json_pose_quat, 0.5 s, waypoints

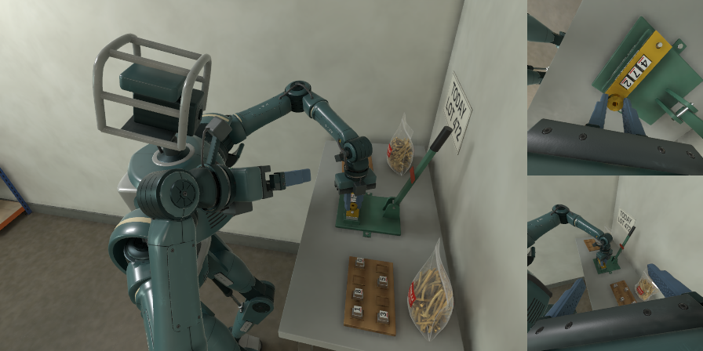R 307 -165 1332, 52 75 -42, 85 -38 36, 110. L 477 177 963, 0 0 -100, 95 32 0, 25. Base. Camera 394 -600 1671, -19 78 -60, 98 17 -10
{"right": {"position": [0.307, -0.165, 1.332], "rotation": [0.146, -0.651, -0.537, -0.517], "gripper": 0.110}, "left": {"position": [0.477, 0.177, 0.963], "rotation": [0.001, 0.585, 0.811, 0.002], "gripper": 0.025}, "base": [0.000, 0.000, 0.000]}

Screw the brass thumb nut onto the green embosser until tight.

{"left": {"position": [0.478, 0.178, 0.958], "gripper": 0.000}}
